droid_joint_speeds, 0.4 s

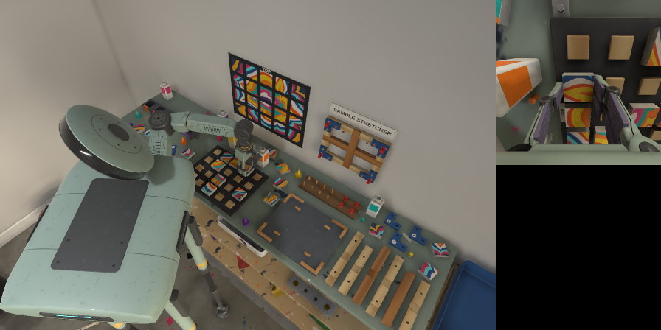R joints -15 102 83 116 76 91 24, 532 -303 37, 0 0 -100, -81 58 0, 49. Torso joints 608. Base. Camera -377 -422 1162, 63 8 -77, 7 -100 -4

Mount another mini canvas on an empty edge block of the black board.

[0.00, -0.01, 0.01, 0.01, 0.01, -0.01, 0.00, 0.51, 0.000, 0.000, 0.000, 0.000]
